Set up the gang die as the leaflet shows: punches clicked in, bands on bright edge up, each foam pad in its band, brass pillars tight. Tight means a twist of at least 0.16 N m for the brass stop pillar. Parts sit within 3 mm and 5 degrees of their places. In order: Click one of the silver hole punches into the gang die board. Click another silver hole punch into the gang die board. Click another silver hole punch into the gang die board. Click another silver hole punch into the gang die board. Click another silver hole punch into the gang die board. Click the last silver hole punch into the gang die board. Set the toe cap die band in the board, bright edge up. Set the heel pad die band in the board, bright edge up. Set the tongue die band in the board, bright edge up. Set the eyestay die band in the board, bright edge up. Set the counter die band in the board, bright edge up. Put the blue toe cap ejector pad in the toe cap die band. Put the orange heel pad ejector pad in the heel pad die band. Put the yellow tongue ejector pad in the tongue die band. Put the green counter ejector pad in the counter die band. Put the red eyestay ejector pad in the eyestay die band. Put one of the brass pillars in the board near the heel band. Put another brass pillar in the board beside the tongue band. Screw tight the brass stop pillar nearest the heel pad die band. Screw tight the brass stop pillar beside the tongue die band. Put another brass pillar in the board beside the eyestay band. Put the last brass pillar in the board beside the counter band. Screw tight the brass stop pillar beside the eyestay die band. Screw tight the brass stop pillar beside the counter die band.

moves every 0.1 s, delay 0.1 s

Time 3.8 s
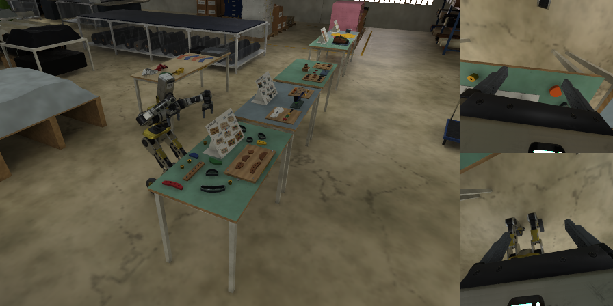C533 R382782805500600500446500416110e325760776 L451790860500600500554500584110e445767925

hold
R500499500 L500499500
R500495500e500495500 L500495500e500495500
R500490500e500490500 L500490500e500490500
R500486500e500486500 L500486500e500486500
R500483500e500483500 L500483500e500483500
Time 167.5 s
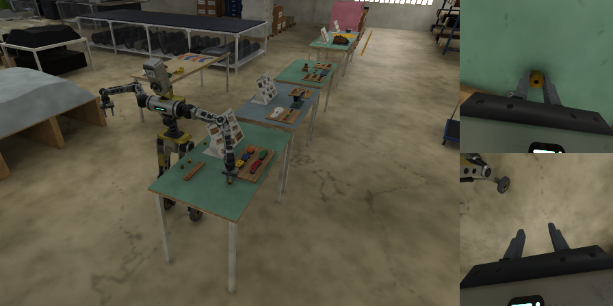C533 R240776818500600499412500453039e292726868 L504824655500600499404501529026e489733717

R518530473500464500500 L481473499500483501500
R522535468500458500500e488505494 L463479498500467501500
R522535467500457500500e485506492 L453485497501458500500e502499505
R522534467500458500500e481503490 L450489497501456500500
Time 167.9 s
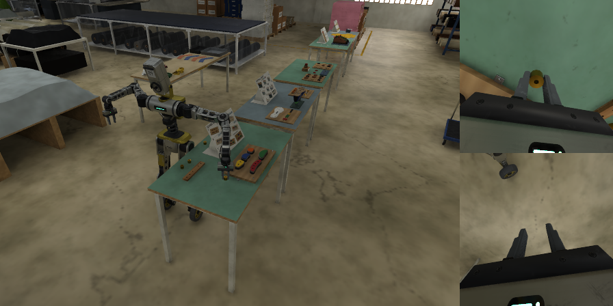C533 R249791805500600500454500411039e287728865 L491814655500600499401500488026e492731722

R522534468500459500500e477501486 L450492498500454500500
R521534469499459500500e474501481 L449493498500453500500
R518531475499466500500e476501481 L448495498500453500500
R513525481499475500500e481501485 L448494497500453500500
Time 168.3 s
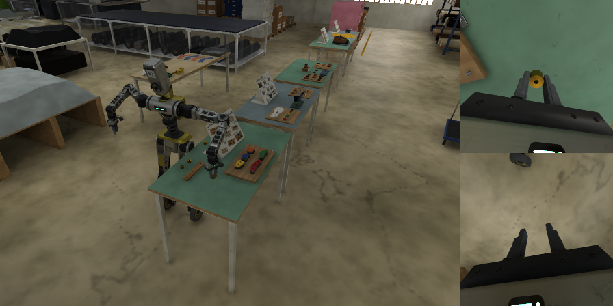C533 R258805792500600500511500401039e276729858 L469811654501600499431500428026e490732718

R508516489500485500500 L448494498500452501500
R503507496 L447495498500451501500
L453495498500457500500
L463496498500466500500
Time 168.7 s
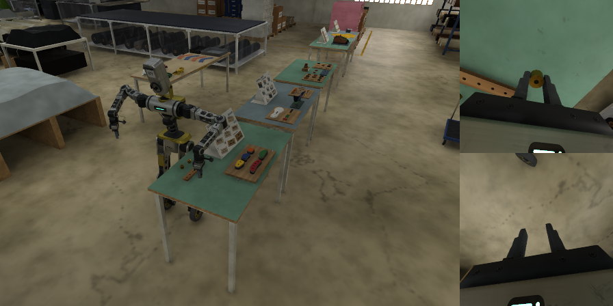C533 R260810789500600500524500403039e272729855 L447809653501600500493500400026e485732709

L477497499500478501500
hold
L499500500
L500500500500500500500
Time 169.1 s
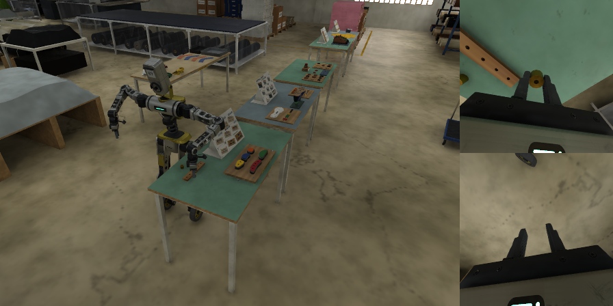C533 R260810789500600500524500403039e273729855 L441808652501600500512500401026e483732707

hold
hold
B494500504
B482500512
B467499523
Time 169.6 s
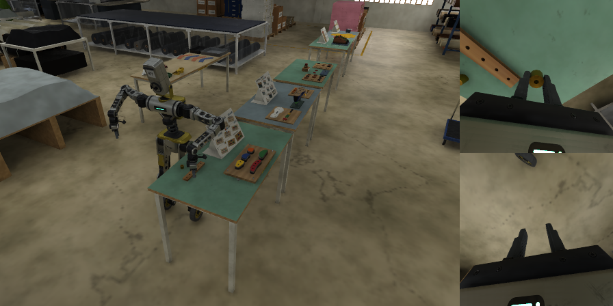C533 R260810789500600500524500403039e273729856 L442809654501600501513500401026e485732711

B454499531
R501500501 L502499502 B448499535
B451499534
R500500499 B460498528
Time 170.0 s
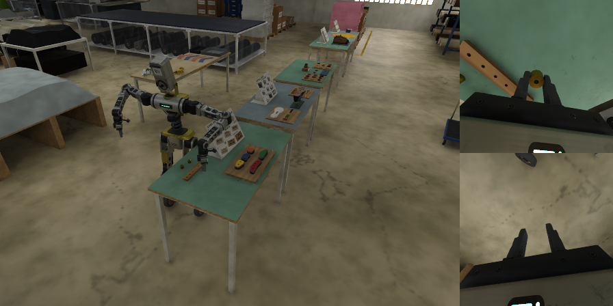C533 R269810796500600500533500406039e275729864 L463808679501600500522500402026e501732741

B474499519
R499501499 L498500498 B489500509
B496500509
R499500499 B494500519
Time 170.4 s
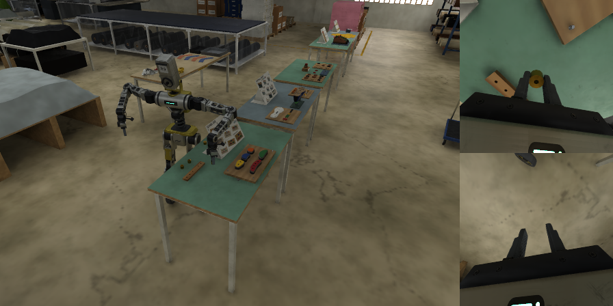C533 R272810800500600500538500408039e275729867 L472808693501600500527500404026e505732753

L501499501500499500500 B487499535
R501499501 B480499548
L501499502 B474499559
B471499566
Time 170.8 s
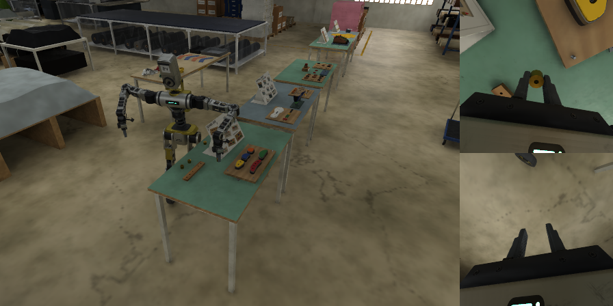C533 R277810792500600500548500413039e271729858 L488808709501600500539500408026e515732777

R500500500 L501500501 B470498571
B469498573
B469498573
B471498569
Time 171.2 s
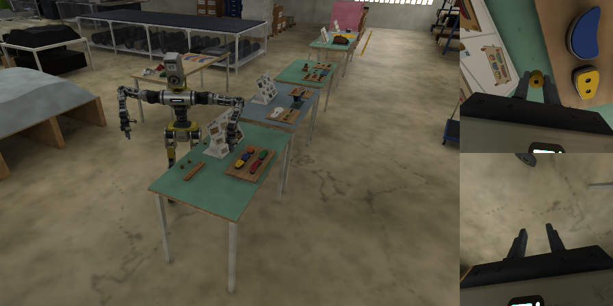C533 R287810781500600500566500425039e267729844 L511809746500600500558500418026e523732819

B474498563
B478499554
B482499543
R500500500 B488499530
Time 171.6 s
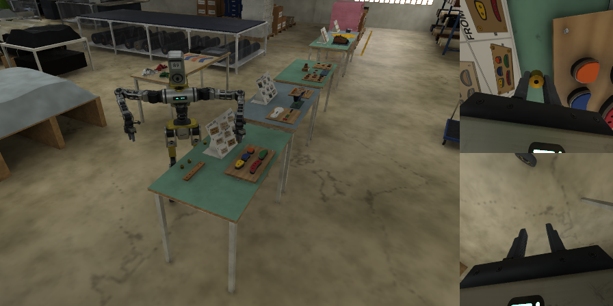C533 R297810774500600500579500438039e266729832 L524808780500600500571500430026e523732851

L499499499 B494500516
R499501500 L499499497 B499500507
B503500509
B507500520
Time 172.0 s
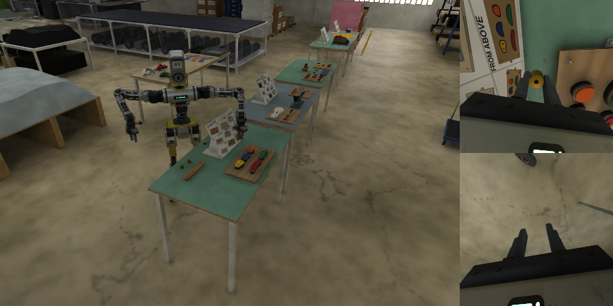C533 R300810772500600500582500442039e267729829 L526808788500600501575500434026e522732856

L500500501 B510501532
B513501543
B516501552
L500500501 B518501560
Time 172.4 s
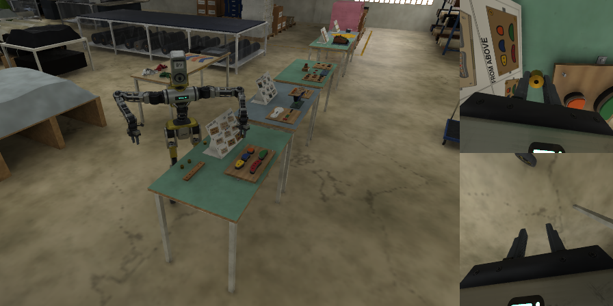C533 R311810758500600500587500451039e272729809 L534808798500600501581500442026e522732868

R501500499 B520501566
L501500501 B522501572
B524501576
B524502578
